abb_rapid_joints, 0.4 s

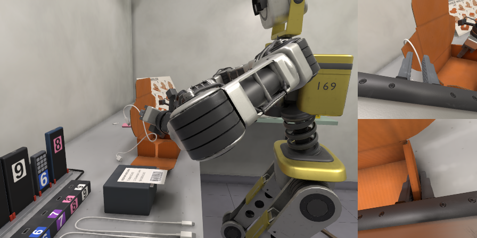R joints 71 51 -96 107 44 -61 61, 499 -217 24, 49 0 -87, 13 -99 7, 14. L joints 58 61 -93 127 -50 -33 86, 453 81 186, 76 -65 -4, -59 -67 -45, 21. Torso joints 387. Base. Camera 140 786 354, 26 -94 -23, -96 -28 2
T_ROB_R: MoveAbsJ [70.6,51.4,-95.6,106.8,43.7,-60.9,61.3], vmax, fine, tool0;
T_ROB_R: g_MoveTo 14.0;
T_ROB_L: MoveAbsJ [58.0,60.5,-92.5,127.3,-50.1,-32.6,86.2], vmax, fine, tool0;
T_ROB_L: g_MoveTo 20.6;
Set_torso [387.1];
Set_base [0.0,0.0,0.0];

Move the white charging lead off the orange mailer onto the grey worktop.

T_ROB_R: MoveAbsJ [70.1,51.1,-95.9,106.3,42.7,-60.5,61.9], vmax, fine, tool0;
T_ROB_R: g_MoveTo 13.9;
T_ROB_L: MoveAbsJ [49.2,56.6,-83.3,122.9,-49.3,-29.2,115.5], vmax, fine, tool0;
Set_base [0.1,0.0,0.0];
